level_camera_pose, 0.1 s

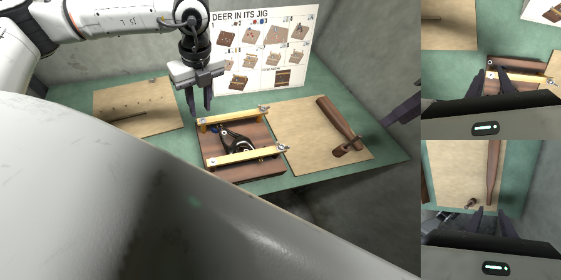R 524 373 290, 0 100 0, 98 0 18, 44. L -32 394 350, 0 100 0, 89 0 46, 38. Base. Head 28 59. Camera 536, 0 86 51, 100 0 0
R631593322500600500598500518044 L492598337500600500589500546038 B500500500 E500500

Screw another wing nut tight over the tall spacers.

L491599339501600500597499523038
